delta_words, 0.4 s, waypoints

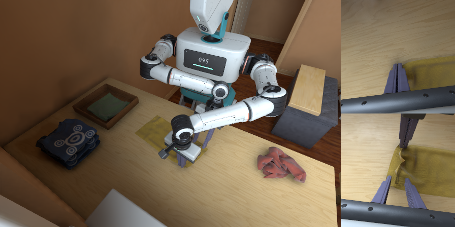R 132 652 464, -23 93 -27, -76 0 65, 40. L 47 668 368, 5 100 7, -78 -1 62, 2. Base. Camera 690, 0 71 70, 100 0 0

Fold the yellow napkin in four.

R right 9 up 5 away 1 cw 4 tipleft 1 open 1 L down 3 away 1 tipnear 1 close 1 B500500500
